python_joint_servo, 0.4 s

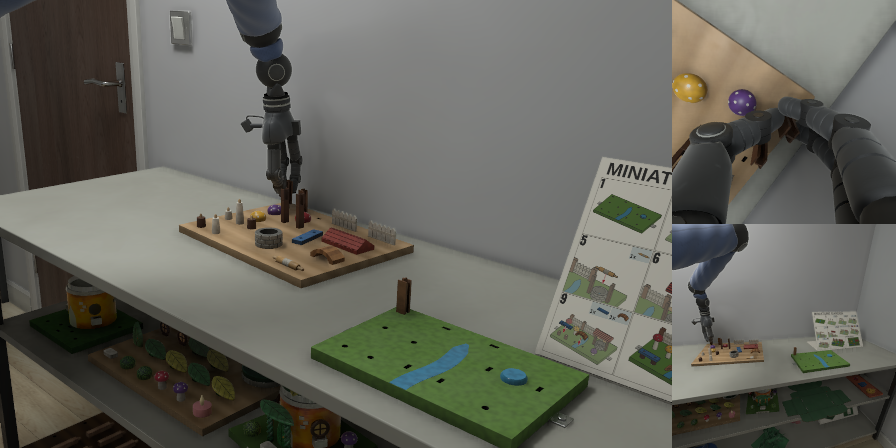R joints -47 128 25 102 -53 13 120, 754 -551 66, 10 -3 -99, 98 20 9, 0, tips 0 -11 175, 15 3 175, -15 17 178. Torso joints 609. Base. Camera -589 -1388 475, 85 44 -30, 47 -88 2
arm.servo_j([-0.826, 2.239, 0.429, 1.775, -0.927, 0.228, 2.098])
arm.gripper.move(0.000)
arm.move_thumb(0.000, -0.011, 0.175)
arm.move_index(0.015, 0.003, 0.175)
arm.move_middle(-0.015, 0.017, 0.178)
torso.move(0.609)
base.move(0.000, 0.000, 0.000)

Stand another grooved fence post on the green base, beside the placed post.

arm.servo_j([-0.798, 2.240, 0.429, 1.778, -0.947, 0.245, 2.096])
arm.move_thumb(0.000, -0.002, 0.172)
arm.move_index(0.015, 0.001, 0.174)
arm.move_middle(-0.015, 0.005, 0.174)
